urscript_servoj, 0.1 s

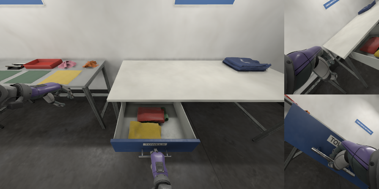R joints 6 19 -40 109 -68 -44 80, 364 -64 678, 49 0 -87, 87 1 49, 0, tips 15 42 124, 23 52 124, 5 51 122, -11 43 56. L joints 94 89 -72 107 91 -32 -4, 522 378 964, 24 -9 -97, -91 33 -26, 32, tips 15 -23 124, 23 -70 126, 6 -71 125, -10 -40 66. Torso joints 400. Base. Head 0 40. Camera 181 0 1290, 76 0 -65, 0 -100 0
servoj([0.1090, 0.3250, -0.7058, 1.8968, -1.1856, -0.7622, 1.3949]) # right
rq_move(255) # right
set_thumb([0.015, 0.042, 0.124]) # right
set_index([0.023, 0.052, 0.124]) # right
set_middle([0.005, 0.051, 0.122]) # right
set_ring([-0.011, 0.043, 0.056]) # right
servoj([1.6353, 1.5582, -1.2503, 1.8692, 1.5858, -0.5587, -0.0709]) # left
rq_move(169) # left
set_thumb([0.015, -0.023, 0.124]) # left
set_index([0.023, -0.070, 0.126]) # left
set_middle([0.006, -0.071, 0.125]) # left
set_ring([-0.010, -0.040, 0.066]) # left
set_torso([0.400])
set_base([0.000, 0.000, 0.0000])
set_head([0.0009, 0.7014])

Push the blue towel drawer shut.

servoj([0.1422, 0.3184, -0.6956, 1.8906, -1.1410, -0.7563, 1.3587]) # right
set_thumb([0.019, 0.068, 0.111]) # right
set_index([0.021, 0.040, 0.118]) # right
set_middle([0.005, 0.046, 0.119]) # right
set_ring([-0.011, 0.042, 0.056]) # right
servoj([1.6347, 1.5582, -1.2510, 1.8688, 1.5863, -0.5576, -0.0716]) # left
set_ring([-0.010, -0.040, 0.065]) # left
